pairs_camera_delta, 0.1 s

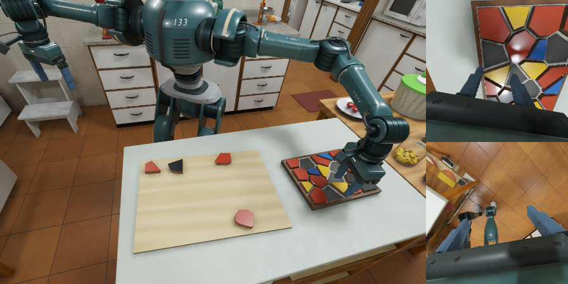R -511 -198 692, -5 72 69, -93 -29 24, 110. L 392 124 632, -5 72 69, -1 -69 72, 53. Base. Camera 1441, 5 -72 -69

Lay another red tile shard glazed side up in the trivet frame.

R: position x=+0 y=+0 z=-1 | L: position x=-33 y=-13 z=-8 rotation rx=-0.1 ry=+2.2 rz=+2.2 grip=-3 | base forward=+0 left=+0 turn_left=+0.0
